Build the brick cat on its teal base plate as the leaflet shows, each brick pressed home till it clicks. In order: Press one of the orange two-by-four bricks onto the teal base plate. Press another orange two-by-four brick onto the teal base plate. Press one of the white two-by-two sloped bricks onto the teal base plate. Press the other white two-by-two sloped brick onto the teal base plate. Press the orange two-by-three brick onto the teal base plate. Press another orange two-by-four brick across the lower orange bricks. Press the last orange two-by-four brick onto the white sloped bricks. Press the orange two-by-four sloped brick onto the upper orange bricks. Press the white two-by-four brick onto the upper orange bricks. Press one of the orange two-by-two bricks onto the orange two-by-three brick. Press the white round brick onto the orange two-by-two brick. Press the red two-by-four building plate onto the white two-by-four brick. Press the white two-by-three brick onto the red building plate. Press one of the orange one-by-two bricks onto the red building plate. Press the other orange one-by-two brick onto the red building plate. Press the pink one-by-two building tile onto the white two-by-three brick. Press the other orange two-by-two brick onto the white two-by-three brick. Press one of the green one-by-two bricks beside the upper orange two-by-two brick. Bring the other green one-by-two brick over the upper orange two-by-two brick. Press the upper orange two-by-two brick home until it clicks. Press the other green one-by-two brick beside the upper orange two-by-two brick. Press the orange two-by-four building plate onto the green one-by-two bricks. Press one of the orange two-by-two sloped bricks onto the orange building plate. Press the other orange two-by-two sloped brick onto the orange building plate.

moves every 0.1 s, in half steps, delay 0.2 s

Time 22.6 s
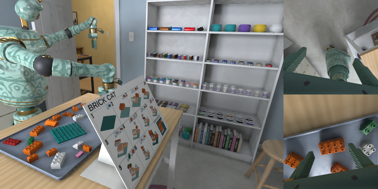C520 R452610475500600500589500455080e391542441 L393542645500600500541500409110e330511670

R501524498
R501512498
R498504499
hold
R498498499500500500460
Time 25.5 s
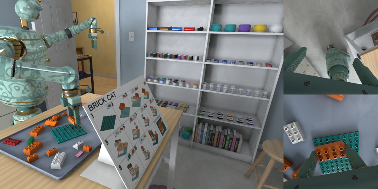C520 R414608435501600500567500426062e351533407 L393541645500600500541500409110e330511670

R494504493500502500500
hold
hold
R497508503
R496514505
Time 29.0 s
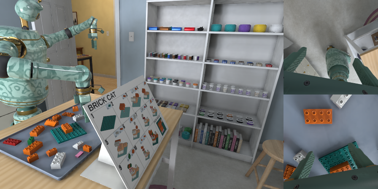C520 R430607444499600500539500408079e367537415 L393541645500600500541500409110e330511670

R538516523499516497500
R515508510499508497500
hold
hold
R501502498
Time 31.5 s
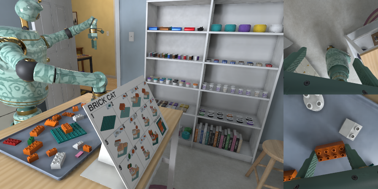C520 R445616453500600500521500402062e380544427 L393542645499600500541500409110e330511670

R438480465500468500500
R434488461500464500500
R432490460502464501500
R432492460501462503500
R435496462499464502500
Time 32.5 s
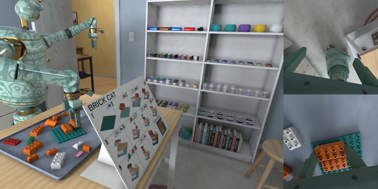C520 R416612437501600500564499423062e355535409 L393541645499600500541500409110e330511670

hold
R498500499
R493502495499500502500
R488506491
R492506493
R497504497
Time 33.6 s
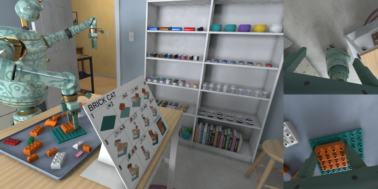C520 R414614436500600500564500423062e353535408 L393542645500600500541500409110e330511670

R498522499
R498528499
R498532499
R498528499
R498526499
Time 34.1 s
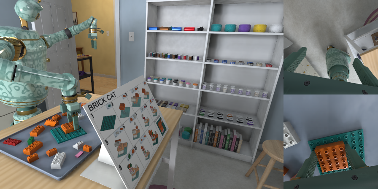C520 R414615436501600499564499423063e353535408 L393541645500600500541500409110e330511670

R498514499501498503500
R498504499
R498502499
hold
hold
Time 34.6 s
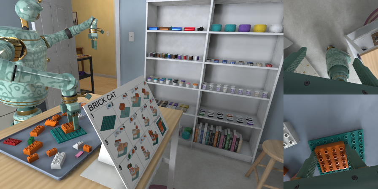C520 R414615436501600499564499424062e353535408 L393542645499600500541500409110e330512670

hold
R497502501501500503510
R497502501501500503507
hold
hold
R500494500
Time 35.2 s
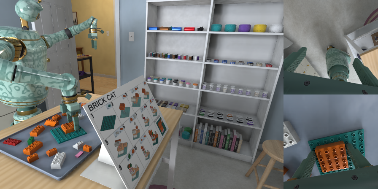C520 R414615436500600500565500424073e353535408 L393541645500600500541500409110e330511670

R501476498500504500500
R502458494500510500500
R506456485500522500500
R509464476500534500500
R514476469500538500500
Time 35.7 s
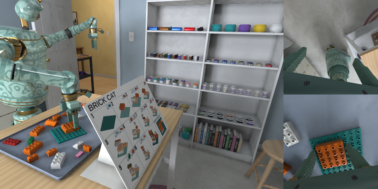C520 R415611435500600500562500422069e352534408 L393541645499600500541500409110e330511670

R517486468500538500478
R518494464500540500500
R519498462500540500500
R517502462498538499500
R517504462498538499500
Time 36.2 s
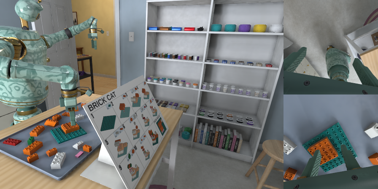C520 R418605428500600500533500406047e352534407 L393541645500600500541500409110e330511670

R517506462500538500500
R519506462500540500500
R519504462498540499500
R519504462498538499500
R517504462498538499500
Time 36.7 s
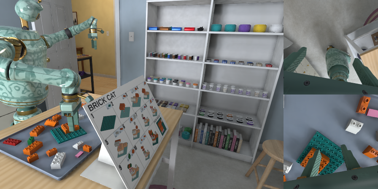C520 R423606418499600500501500400047e354535408 L393541645500600500541500409110e330511670

R516506463500538500500
R517506462501538498500
R519508462499538497500e520500510
R518512464498532499500
R516514470498526499500
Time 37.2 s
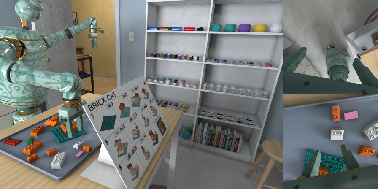C520 R428608407500600500463500407047e358537410 L393541645500600500541500409110e330511670

R507512481
R503504493
R499498497500500500500
R498498499
hold
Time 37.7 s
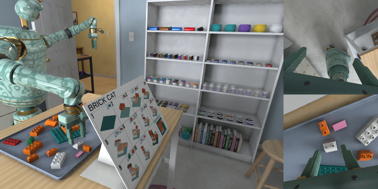C520 R431610401500600500446500416047e363537413 L393542645499600500541500409110e330511670

R500502500
R500514500
R499526502
R499528502
R499522502
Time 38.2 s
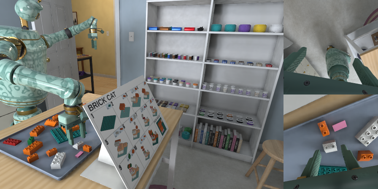C520 R431611401500600500446500416047e363538413 L393541645500600500541500409110e330511670

hold
hold
R500498500
R500500500500502500460
R500500500500502500460
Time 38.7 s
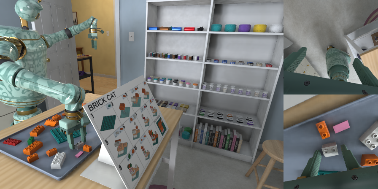C520 R431616401500600500446500416047e364540414 L393541645500600500541500409110e330511670

R500498500500500500460
R500498500500500500490
R497500501500500500490
R497500501500500500490
hold
hold
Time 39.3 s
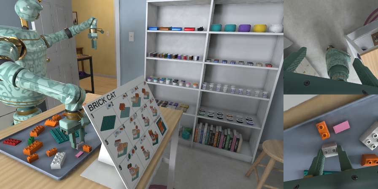C520 R431616401500600500446500416030e364540414 L393541645500600500541500409110e330511670

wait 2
R488484508500494500500
R476470517500486500500
R468470522500474500500
R466478526500464500500
R465484525500460500500
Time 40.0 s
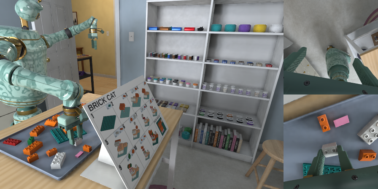C520 R428612404500600499452499412030e361538412 L393541645499600500541500409110e330511670

R464486527502460501500
R461486528502462501500
R461486528500460500500
R464488527500460500500
R464488527502460501500
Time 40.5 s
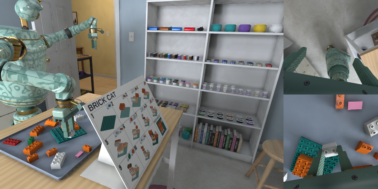C520 R419609411500600499485499401030e351533407 L393542645499600500541500409110e330511670

R464488527502460501500
R462488526500460500500
R462488526499462502500
R463488529501462503500
R463494529502460501500
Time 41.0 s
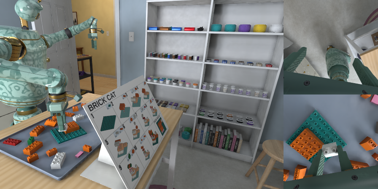C520 R409606418501600499522499402030e343530404 L393542645499600500541500409110e330511670

R462500526500460500500
R465510525500460500500
R470522523500462500500
R479534515502472501500
R488536508502482501500
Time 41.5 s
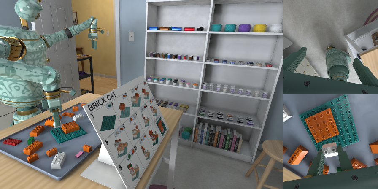C520 R400606425501600499555499417030e336527403 L393541645500600500541500409110e330511670

R494524504
hold
hold
hold
R507504505
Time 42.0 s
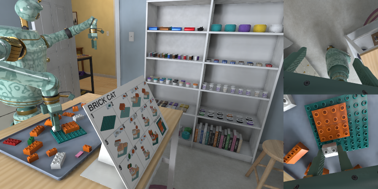C520 R398612427500600500565500424030e337527403 L393541645500600500541500409110e330511670

R513508511499500502500
R511506511
R505502504
R500502500
R497504501
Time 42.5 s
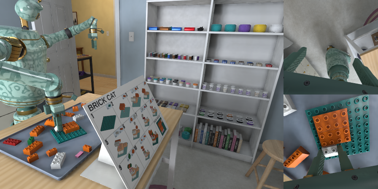C520 R400613428499600500564500424030e339529404 L393542645499600500541500409110e329511670

R497504501
R500504500
R500510500
R500516500
R500520500
